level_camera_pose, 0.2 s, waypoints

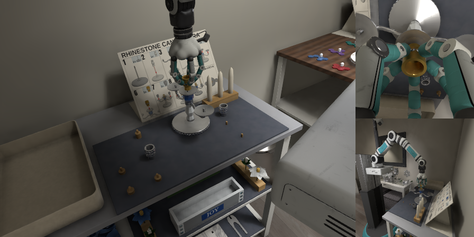R -7 386 761, 0 100 0, -27 0 -96, 31, tips 0 -23 147, 21 -7 146, 13 18 147, -15 19 146, -23 -8 147. Base. Camera 1437, -6 59 81, 99 10 0
R498597440500600500473500404031t500500500i500500500m500500500r500500500l500500500 B500500500

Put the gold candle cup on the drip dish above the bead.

R498598440500600500473500404015t500507497i493503497m492491495r508493496l511504495
